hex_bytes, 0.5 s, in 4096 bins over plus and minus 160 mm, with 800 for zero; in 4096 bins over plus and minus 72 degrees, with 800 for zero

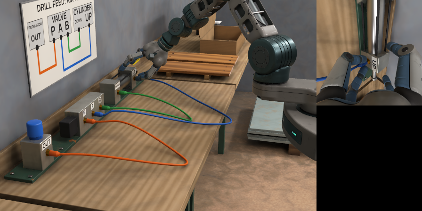R -87 514 1735, -64 74 21, -28 -48 83, 77, tips 0 -23 157, 74 0 158, 0 74 158, -19 0 156. Base. Camera 1445, 0 35 94, 100 1 0

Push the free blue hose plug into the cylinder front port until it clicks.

79D7C928D800800800A6A80080080070F8008058007117FF8008008007FF800800
